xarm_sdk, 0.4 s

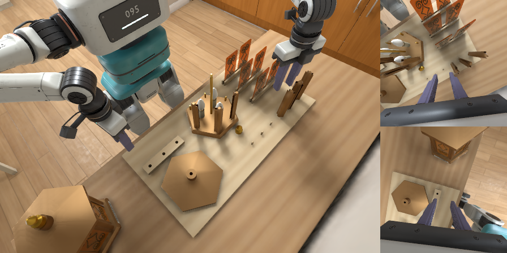R 372 -260 214, 0 0 -100, -98 -18 0, 44. L 575 258 225, 0 -1 -100, 33 94 -1, 38. Base. Camera 763 -265 781, -43 29 -85, 66 75 -8
right.set_servo_cartesian([372.4, -260.2, 213.6, 180.0, -0.1, -79.5])
right.set_gripper_position(290)
left.set_servo_cartesian([575.4, 257.9, 225.2, -179.6, 0.1, 160.5])
left.set_gripper_position(250)
base.move(0.0, 0.0, 0.0)

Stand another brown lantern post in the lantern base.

right.set_servo_cartesian([372.3, -260.2, 213.4, 180.0, -0.1, -79.5])
left.set_servo_cartesian([597.7, 302.8, 200.7, -179.8, 0.1, 182.3])
base.move(-0.2, 0.1, 0.0)
